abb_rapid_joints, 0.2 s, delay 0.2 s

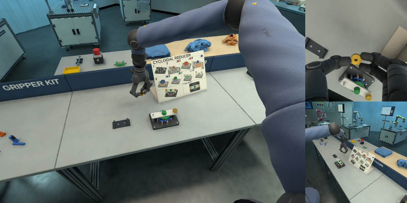R joints 103 23 -118 89 -66 11 -148, 850 -114 126, 2 1 -100, 55 -84 1, 19, tips 0 -23 159, 15 19 160, -15 18 160. Torso joints 794. Base. Head -13 44. Camera 139 -24 753, 70 -16 -70, -23 -97 0
MoveAbsJ [103.0,23.5,-118.4,88.9,-66.4,11.1,-148.1], vmax, fine, tool0;
g_MoveTo 19.0;
Set_thumb [0.0,-23.1,158.8];
Set_index [15.2,18.8,160.1];
Set_middle [-15.2,17.9,160.1];
Set_torso [793.9];
Set_base [0.0,0.0,0.0];
Set_head [-13.1,44.1];

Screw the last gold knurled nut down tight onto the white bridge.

MoveAbsJ [105.8,30.7,-120.8,105.1,-64.5,7.1,-163.6], vmax, fine, tool0;
g_MoveTo 4.1;
Set_thumb [0.0,-18.0,156.5];
Set_index [15.2,14.0,158.0];
Set_middle [-15.2,13.2,158.0];
Set_base [0.0,0.1,0.0];
